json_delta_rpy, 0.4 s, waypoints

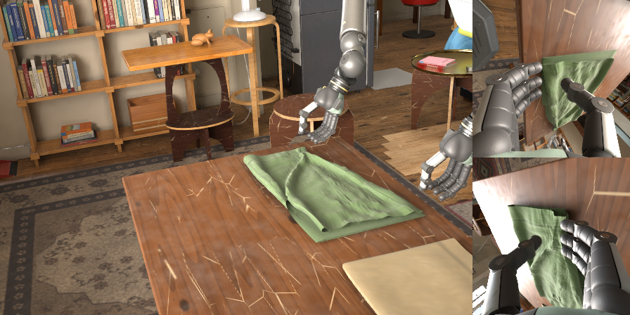R 438 -315 853, 61 1 -79, -79 -2 -61, 28, tips 0 -24 145, 23 22 147, 0 22 147, -23 22 147. L 307 123 853, 50 -14 -86, 87 10 49, 27, tips 0 24 145, 23 -22 147, 0 -22 146, -23 -22 147. Base. Camera 1026 1182 1509, -21 -89 -41, -96 27 -8

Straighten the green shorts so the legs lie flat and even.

{"right": {"position": {"x": 22.1, "y": -0.9, "z": 44.4}, "rotation": {"roll": -0.4, "pitch": 16.8, "yaw": -0.2}, "thumb": {"thumb_x": 0.0, "thumb_y": 0.7, "thumb_z": -0.3}, "index": {"index_x": 0.0, "index_y": 0.3, "index_z": 0.1}, "middle": {"middle_x": 0.0, "middle_y": 0.6, "middle_z": 0.2}, "ring": {"ring_x": 0.0, "ring_y": 0.5, "ring_z": -0.1}}, "left": {"position": {"x": 34.1, "y": -0.1, "z": 36.7}, "rotation": {"roll": 4.2, "pitch": 14.4, "yaw": -1.9}, "thumb": {"thumb_x": 0.0, "thumb_y": 0.2, "thumb_z": 0.0}, "index": {"index_x": 0.0, "index_y": -0.1, "index_z": -0.1}, "middle": {"middle_x": 0.0, "middle_y": -0.1, "middle_z": -0.1}, "ring": {"ring_x": 0.0, "ring_y": -0.1, "ring_z": -0.1}}}
